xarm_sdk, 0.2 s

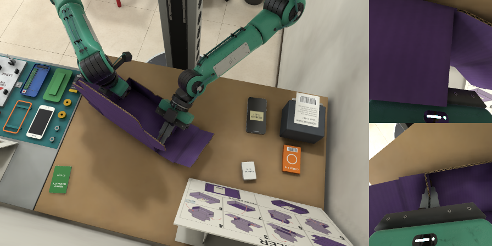R 415 -55 39, -18 6 -98, 32 95 0, 2. L 547 137 51, 80 -26 -54, 31 95 0, 2. Base. Camera 790 302 876, -36 -12 -93, -28 96 -2
right.set_servo_cartesian([414.8, -55.0, 38.8, -179.8, -11.0, 161.5])
right.set_gripper_position(16)
left.set_servo_cartesian([546.6, 137.5, 51.2, -179.8, 57.3, 162.0])
left.set_gripper_position(16)
base.move(0.0, 0.0, 0.0)

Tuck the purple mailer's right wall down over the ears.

right.set_servo_cartesian([415.6, -53.9, 40.1, -180.5, -11.9, 161.6])
right.set_gripper_position(3)
left.set_servo_cartesian([545.3, 137.9, 45.6, -180.5, 59.4, 161.3])
left.set_gripper_position(0)
